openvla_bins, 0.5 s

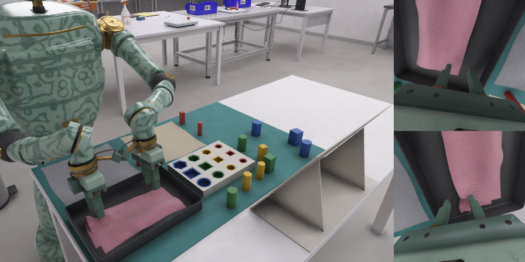R -271 212 796, 10 92 39, 66 23 -72, 42. L -136 157 899, 9 92 38, -66 -23 72, 38. Base. Camera 1367, 1 -87 -49

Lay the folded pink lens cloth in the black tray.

130 127 125 142 122 139 108 130 129 125 142 122 139 88 128 128 128
